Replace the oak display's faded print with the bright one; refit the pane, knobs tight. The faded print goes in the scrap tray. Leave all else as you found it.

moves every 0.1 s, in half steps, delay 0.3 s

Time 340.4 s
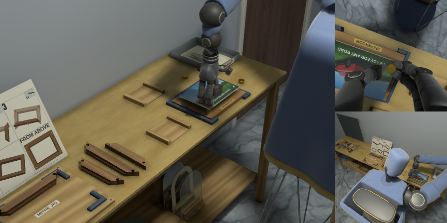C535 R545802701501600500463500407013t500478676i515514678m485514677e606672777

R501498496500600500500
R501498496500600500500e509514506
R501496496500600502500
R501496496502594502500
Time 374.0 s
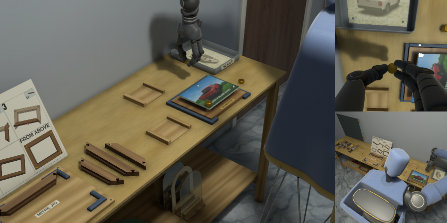C535 R525795767500600500577500436013t500482676i515517677m485518678e624662780

R522496453500396500500e500472490
R523496455500396500500
R521496456500396498500
R521498456500396498500e492478489
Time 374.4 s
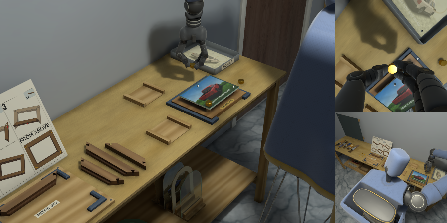C535 R529794758500600500600500506013t500482676i515517677m485518678e623655778

R520498454500396498500e492474487
R520496454500398500500e499482492
R521498456500398500500e515530518
R521502458498402498500e517550525
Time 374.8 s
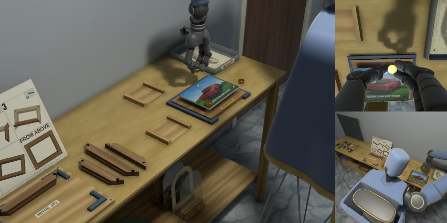C535 R534794748500600500561500579013t500482676i515517677m485518678e622649775

R519512468498420498500e504532513
R510516474500442500500e490516502
R505518481500466500500e490512502
R502516489500484500500e494512503
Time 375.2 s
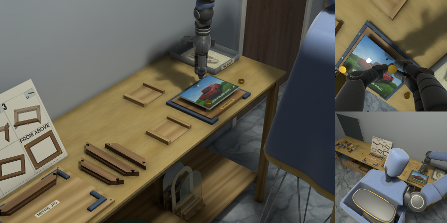C535 R538794740500600500494500600013t500482676i515517677m485518678e624651777

R502510498e496512503
R502506498
hold
hold
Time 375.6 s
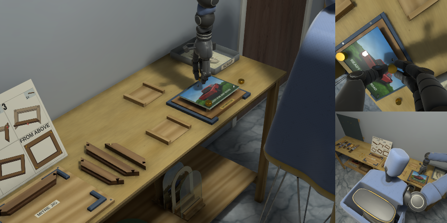C535 R539799737500600500472500596013t500482676i515517677m485518678e622653777

R499498496
hold
hold
hold
hold
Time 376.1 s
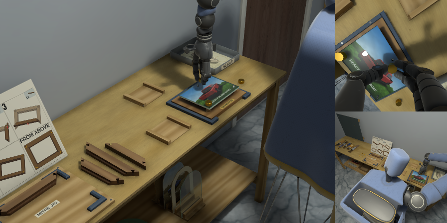C535 R539799737500600500472500596013t500482676i515517677m485518678e622654777

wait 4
R493498495500492500500
R487500494500486500500
R483500493500482500500
R483500493500484500500
R489502494500488500500
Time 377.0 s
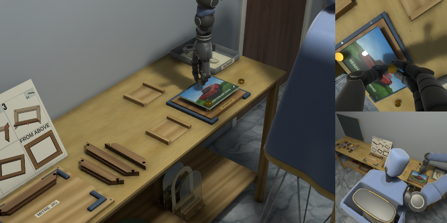C535 R538800736500600499469500595013t500482676i515517677m485518678e621654777

R495506495
R500508498
R500508498
hold
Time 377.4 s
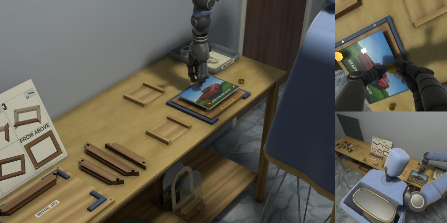C535 R535801736500600499460501591013t500482676i515517677m485518678e618654776

hold
hold
R500498498500540500500
R498498498500582502500e508524511
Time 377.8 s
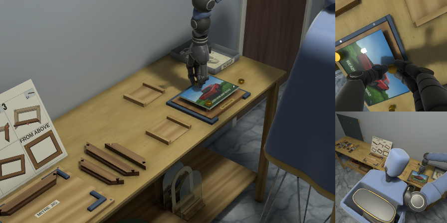C535 R535802736500600499460501591013t500482676i515516677m485518678e617655776

R498498498500602502500
R498498498500602500500
R498498500500602500500e508526511
R498498500500602500500
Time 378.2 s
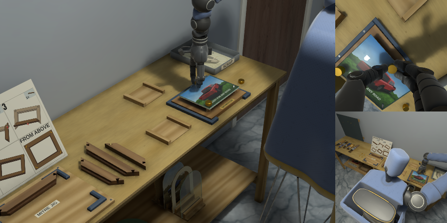C535 R535802736499600500487500599013t500482676i515516677m485518678e618657777

R498498500500604502500
R500498500500604502500e510526510
R500498500500602500500
R500498500500602500500
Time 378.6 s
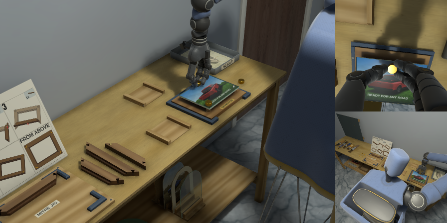C535 R535802736500600500565500576013t500481676i515516677m485518678e619662779

R502498500500602500500e508524509
R502498500500602500500
R502498500500602500500
R504498499500602500500e507524507
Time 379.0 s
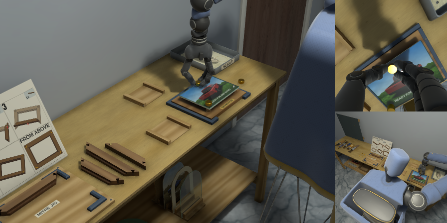C535 R535802737500600500599500512013t500481676i515516677m485518678e621667781

R504498499502602500500
R504498499502600500500
R504498497500600500500e507524507
R506498497500598502500
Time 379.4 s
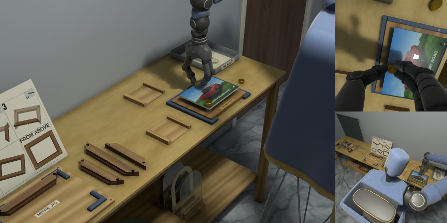C535 R535802737500600500581500442013t500481676i515516677m485518678e622671782

R506498497500598500500e507518505
R503498495500598500500
R503498495500598500500
R503498495500598500500e507518505
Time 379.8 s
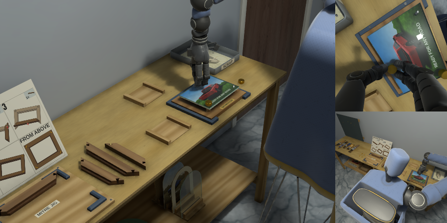C535 R536802737500600500523500403013t500481676i515516677m485518678e624675783

R503500493500598500500
R503498493500598500500
R503498493500598500500e507520505
R503498493500598500500
